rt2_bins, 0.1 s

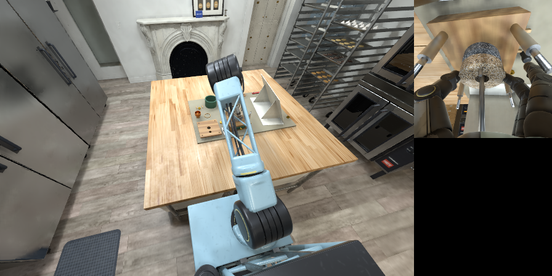R 842 -263 1045, 0 -42 -91, 100 -8 3, 90, tips 0 -60 176, 30 95 176, 0 54 178, -30 108 170. Base. Camera 15 186 1793, 62 -14 -77, -22 -98 0

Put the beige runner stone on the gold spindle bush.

0 128 128 124 128 128 128 129 128 128 128 128 128 128 128 128 128 128 128 128 128 128 128
